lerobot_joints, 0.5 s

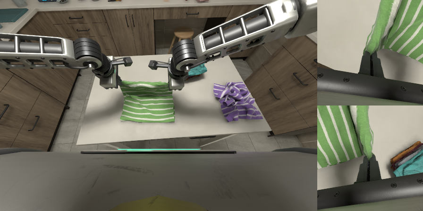R joints 101 24 -119 114 -113 60 5, 422 -56 949, 33 7 -94, 94 5 33, 2. L joints 90 51 -109 120 -119 66 -10, 431 181 948, 33 -4 -94, -94 -5 -33, 2. Torso joints 479. Base. Head 0 62. Camera 104 0 1333, 47 0 -88, 0 -100 0
{"right_j1.pos": 100.9, "right_j2.pos": 23.7, "right_j3.pos": -119.4, "right_j4.pos": 114.4, "right_j5.pos": -112.8, "right_j6.pos": 60.4, "right_j7.pos": 5.1, "right_grip.pos": 2, "left_j1.pos": 90.3, "left_j2.pos": 51.1, "left_j3.pos": -108.8, "left_j4.pos": 120.3, "left_j5.pos": -118.5, "left_j6.pos": 66.4, "left_j7.pos": -10.4, "left_grip.pos": 2, "t1.pos": 478.8, "forward.pos": 0.0, "left.pos": 0.0, "turn_left.pos": 0.0, "pan.pos": -0.1, "tilt.pos": 62.0}

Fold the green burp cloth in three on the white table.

{"right_j1.pos": 97.0, "right_j2.pos": 23.6, "right_j3.pos": -122.6, "right_j4.pos": 126.6, "right_j5.pos": -133.2, "right_j6.pos": 67.5, "right_j7.pos": 23.6, "right_grip.pos": 2, "left_j1.pos": 84.5, "left_j2.pos": 54.7, "left_j3.pos": -111.8, "left_j4.pos": 132.6, "left_j5.pos": -139.3, "left_j6.pos": 69.1, "left_j7.pos": 3.3, "left_grip.pos": 2, "t1.pos": 478.8, "forward.pos": 0.1, "left.pos": 0.0, "turn_left.pos": 0.0, "pan.pos": -0.1, "tilt.pos": 62.0}
